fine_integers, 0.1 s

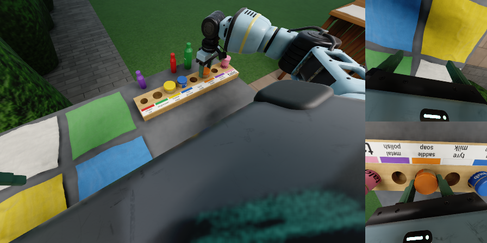R 572 -412 856, 0 0 -100, -25 97 0, 52. L 379 331 984, 0 0 -100, 1 100 0, 110. Base. Head -31 61. Camera 173 -34 1285, 42 -25 -87, -52 -85 0
57215,-41192,85550,3909,-31171,-3,5245,37918,33088,98397,81,31372,11,11000,0,0,0,-5462,10607

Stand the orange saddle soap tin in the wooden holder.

57266,-41107,85650,3911,-31170,-5,6845,37925,33089,98393,80,31371,11,11000,-9,-2,0,-5462,10607
